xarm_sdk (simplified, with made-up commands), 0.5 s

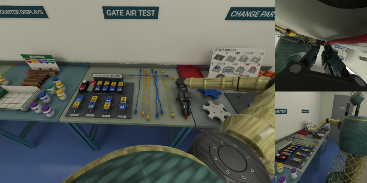R 310 -535 33, -80 50 -32, -53 -85 0, 15. Base. Head -30 46. Camera 120 -42 673, 60 -35 -72, -50 -87 0
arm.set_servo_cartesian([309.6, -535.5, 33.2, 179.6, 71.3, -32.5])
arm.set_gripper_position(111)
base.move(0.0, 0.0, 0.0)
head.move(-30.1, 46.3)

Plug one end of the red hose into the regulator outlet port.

arm.set_servo_cartesian([373.1, -471.5, 74.4, 179.8, 54.2, -28.0])
arm.set_gripper_position(3)
base.move(0.1, 0.0, 0.0)
head.move(-29.9, 46.2)
